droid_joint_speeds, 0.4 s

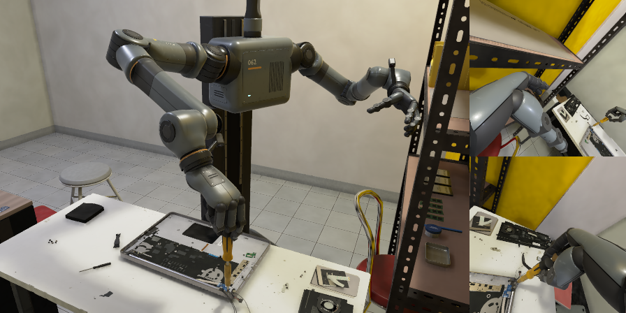R joints 61 101 -81 98 95 -28 9, 589 -513 176, 6 0 -100, 100 8 6, 7, tips 16 29 123, 25 60 125, 6 45 63, -14 43 56. L joints 14 55 -11 128 76 -47 71, 547 104 295, -5 -92 -38, -99 1 12, 96, tips 17 13 122, 29 -106 124, 6 -107 125, -18 -107 121. Torso joints 607. Camera 1070 -865 582, -73 57 -38, 61 79 1

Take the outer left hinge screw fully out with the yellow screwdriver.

[-0.14, 0.00, 0.01, 0.31, -1.62, -0.51, 2.40, 1.00, 0.000, 0.000, 0.000, 0.000, 0.000, 0.000, 0.000, 0.000, 0.000, 0.000, 0.000, 0.000, 0.00, 0.00, 0.00, 0.00, 0.00, 0.00, 0.00, 0.00, 0.000, 0.000, 0.000, 0.000, 0.000, 0.000, 0.000, 0.000, 0.000, 0.000, 0.000, 0.000, 0.000]
